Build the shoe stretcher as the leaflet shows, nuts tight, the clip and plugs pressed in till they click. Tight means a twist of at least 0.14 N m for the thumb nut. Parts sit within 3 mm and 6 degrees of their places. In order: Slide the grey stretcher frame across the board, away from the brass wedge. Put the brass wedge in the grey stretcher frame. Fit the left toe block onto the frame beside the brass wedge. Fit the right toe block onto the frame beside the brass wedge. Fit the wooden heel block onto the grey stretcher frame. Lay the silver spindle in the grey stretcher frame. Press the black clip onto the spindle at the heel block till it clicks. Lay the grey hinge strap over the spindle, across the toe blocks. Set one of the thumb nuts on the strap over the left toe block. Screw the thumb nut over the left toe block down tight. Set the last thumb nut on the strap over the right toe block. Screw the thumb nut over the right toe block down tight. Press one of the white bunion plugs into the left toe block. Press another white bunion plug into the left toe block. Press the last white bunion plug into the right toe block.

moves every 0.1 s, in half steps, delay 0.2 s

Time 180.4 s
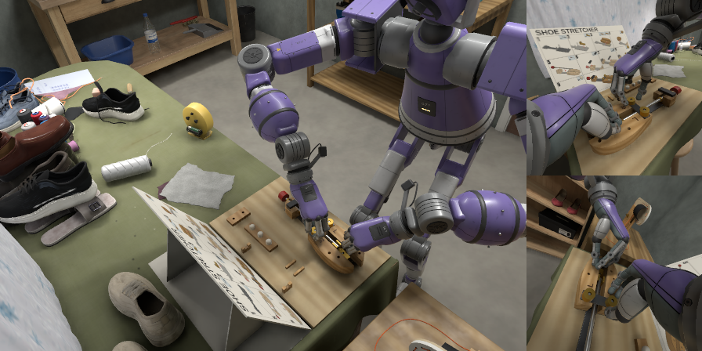C543 R515697408500600497537497407025t515527624i524567626m506566625r490540565e483627499 L536697398472587541593514534000t515458624i522449626m504450625r489455618e647665385

R500500500501416498500
R502500499502402499500
R501500498500390500500
R501502496500382500500e543502388
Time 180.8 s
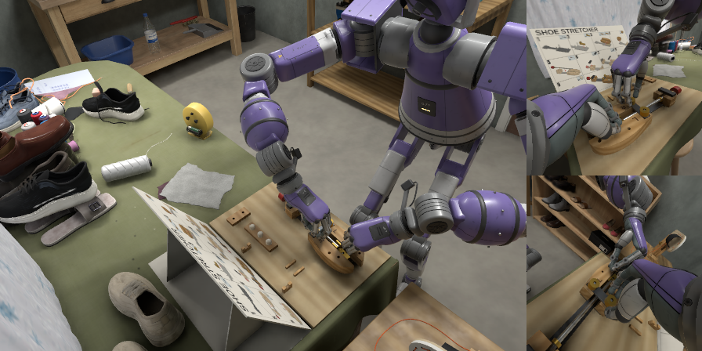C543 R515697408502600498584497446025t515527624i524566626m506566625r490540566e486634488 L536697398472587541593514534000t515458624i522449626m504450625r489455618e647665385

R501502498502386501500
R501498498501424502500
R498500499501468502500
hold
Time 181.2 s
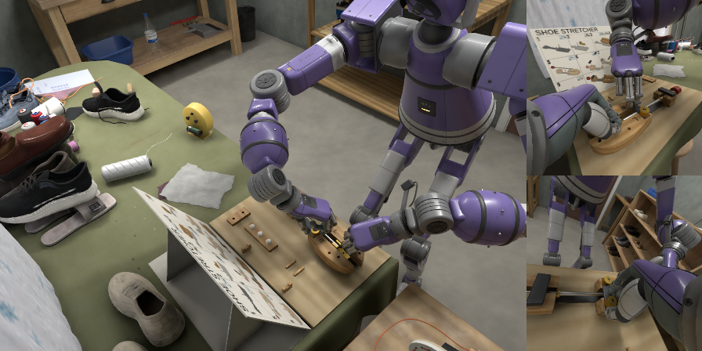C543 R515697408504600500599496514025t515527624i524566626m506566625r490540566e493634471 L536697398472587541593514534000t515458624i522449626m504450625r489455618e647665385

hold
R501504498t500503500i500496500m501497500
R501506498t500505500i500494500m501495500
Rt500505500i500493500m500495500
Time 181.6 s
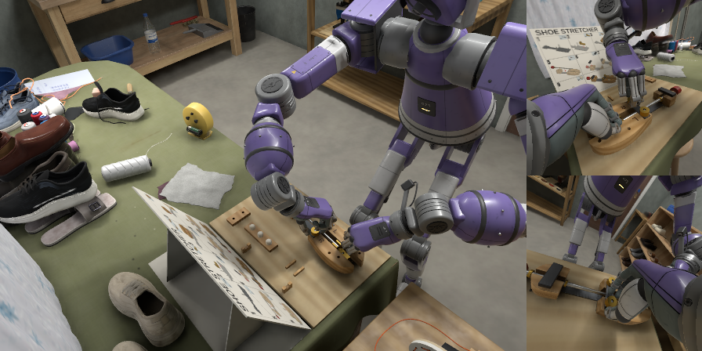C543 R515697408503600501596497528025t515527624i524566626m506566625r490540566e495634467 L536697398472587541593514534000t515458624i522449626m504450625r489455618e647665385

Rt500505500i500493500m500494500
Rt500499500i500498500m500494500
R500502500502508501500t501502499i499496499m500499499
R498502499500546500500t501512496i498493497m499496497r500501499
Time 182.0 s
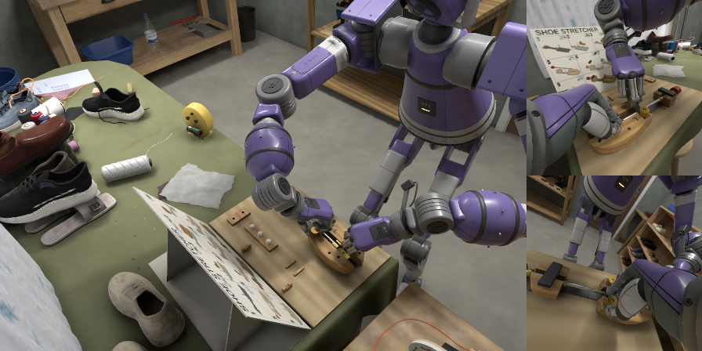C543 R515697408503600501596497528016t515530625i524561626m506561626r490540566e495634467 L536697398472587541593514534000t515458624i522449626m504450625r489455618e647665385

R498502499499588502500t502522493i498489496m499493496r500500497e456500585
R498500501498610499500t503527491i498487495m499489495
R498500499498614499500t504525491r500500497
R498500499498604499500i497487495r500500497e471484592
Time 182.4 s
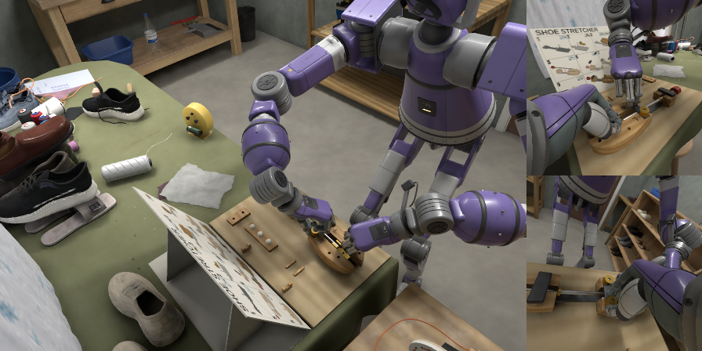C543 R515698408502600500600498498014t514531624i524559626m506560625r490540565e491635475 L536697398472587541593514534000t515458624i522449626m504450625r489455618e647665385

R500500500498594499500r500500497
R501500498498586499500t506522492i496487495r500500497
R501500498498580499500 Lt501496499
R501500498499576498500r500501497
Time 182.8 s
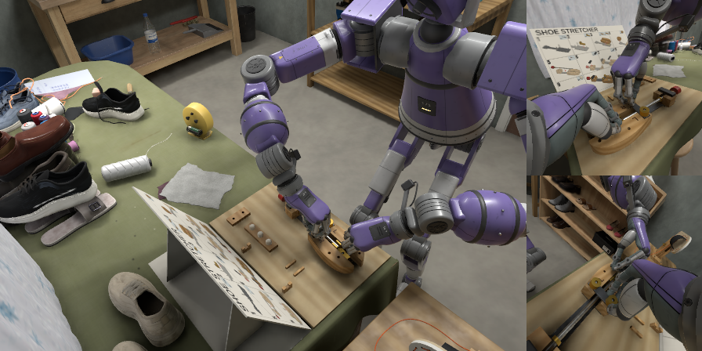C543 R515698408501600498572498431011t512533624i525559626m505560625r490540561e484632494 L536697398472587541593514534000t515458624i522449626m504450625r489455618e647665385

R501500498499574498500
R501500498500580500500 Lt501497499
R501500498500588500500t507523491r500501499
R499500498500596500500
